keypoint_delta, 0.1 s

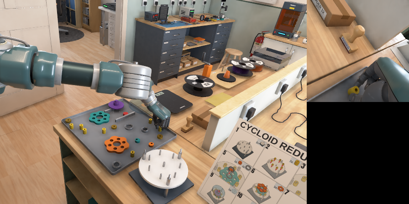R 105 632 848, 1 100 -1, 97 -1 -25, 2, tips 15 35 125, 15 61 125, 6 44 74, -10 40 65, -21 39 59. Base. Camera 659, 6 51 86, 99 -12 0

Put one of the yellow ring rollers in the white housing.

R500500500504500499496500501t501515494i502486495m500500497r500500497l501500497
